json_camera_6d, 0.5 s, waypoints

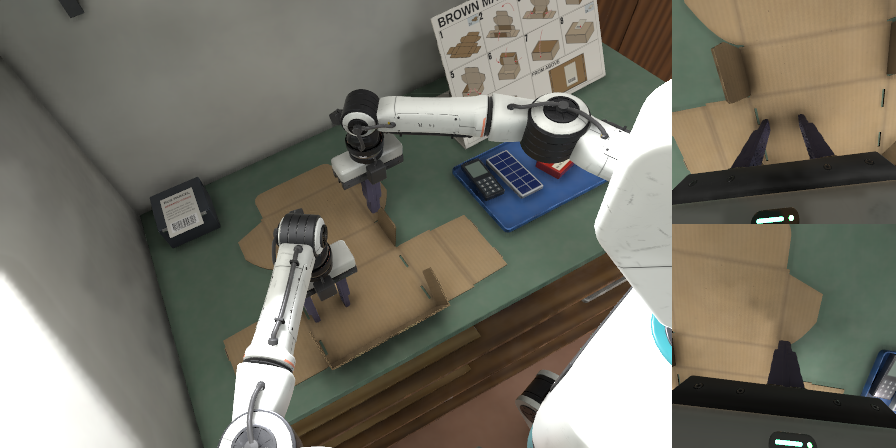R 80 -40 985, 15 56 81, 88 -44 15, 0. L -12 161 898, 15 56 81, 89 -44 14, 53. Base. Camera 833, -15 -56 -81
{"right": {"position": [0.080, -0.040, 0.985], "rotation": [-0.442, -0.698, 0.563, 0.885, -0.443, 0.146], "gripper": 0.000}, "left": {"position": [-0.012, 0.161, 0.898], "rotation": [-0.439, -0.700, 0.563, 0.886, -0.441, 0.142], "gripper": 0.053}, "base": [0.000, 0.000, 0.000]}

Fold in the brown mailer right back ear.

{"right": {"position": [0.082, -0.038, 0.980], "rotation": [-0.441, -0.697, 0.565, 0.885, -0.444, 0.143], "gripper": 0.000}, "left": {"position": [-0.010, 0.173, 0.915], "rotation": [-0.435, -0.698, 0.569, 0.887, -0.439, 0.139], "gripper": 0.054}, "base": [0.000, 0.000, 0.000]}
